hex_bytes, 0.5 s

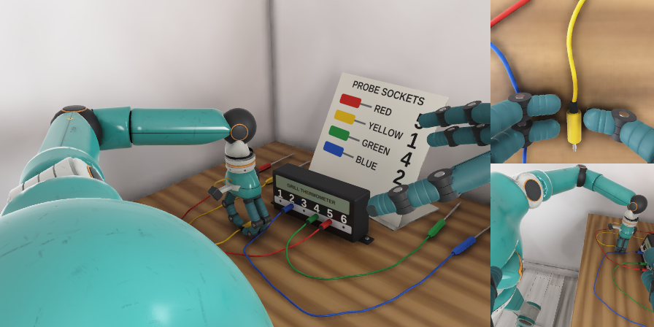R 148 191 409, -71 42 57, 57 -13 81, 126, tips 0 -75 146, 12 74 147, -12 74 147. L -33 544 871, 0 100 0, -64 0 77, 18, tips 0 18 129, 12 -17 130, -12 -17 131. Camera 545, -3 41 91, 100 6 0

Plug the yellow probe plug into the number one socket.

800800800800800800000800800800800800800800800800802801825800800800ED28007CD7FD80084A7FC80084A7FC
